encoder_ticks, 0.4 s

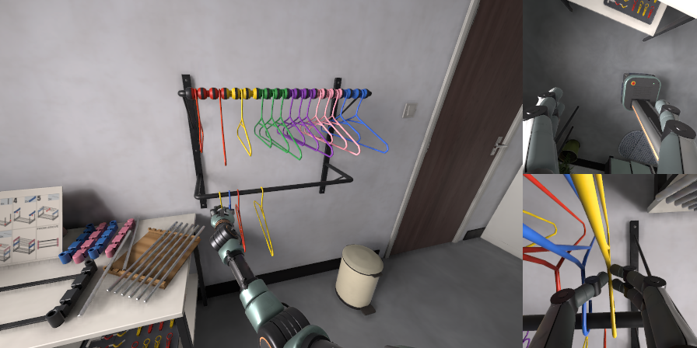R joints 40 -6 62 -48 -29 -48, 836 -251 167, 94 -28 -17, 29 96 0, 1, tips 0 -10 145, 12 8 147, -12 9 146. L joints 17 123 119 -53 90 -66, 350 401 353, 0 0 -100, 0 -100 0, 126, tips 0 75 145, 12 -74 147, -12 -74 147. Torso joints 595. Base. Head -30 23. Camera 134 -45 642, 80 -46 -39, -50 -87 0
2505,1980,2751,1506,1718,1506,1,0,-10,145,12,8,147,-12,9,146,2236,3453,3399,1446,3068,1294,126,0,75,145,12,-74,147,-12,-74,147,595,0,0,2048,1706,2310

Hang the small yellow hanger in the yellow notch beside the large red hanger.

2492,1967,2855,1605,1640,1392,0,0,-4,143,12,3,144,-12,4,145,2237,3452,3400,1446,3069,1294,126,0,75,145,12,-74,147,-12,-74,147,595,0,0,2048,1706,2310
